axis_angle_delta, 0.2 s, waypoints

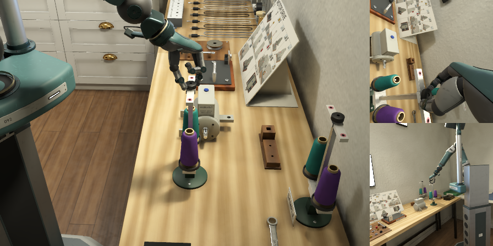R 423 317 323, 31 -14 -94, 41 91 0, 11, tips 16 27 124, 16 64 125, 7 43 72. Base. Camera 914 -401 848, -46 65 -60, 81 58 0

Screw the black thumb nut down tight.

position: -0.1 0.0 0.0; rotation: 0.15 0.62 0.77 0.1; gripper: 0.0; thumb: 0.1 2.3 -0.7; index: 0.3 -2.3 -0.9; middle: 0.0 0.0 -0.3
base: 0.0 0.0 0.0
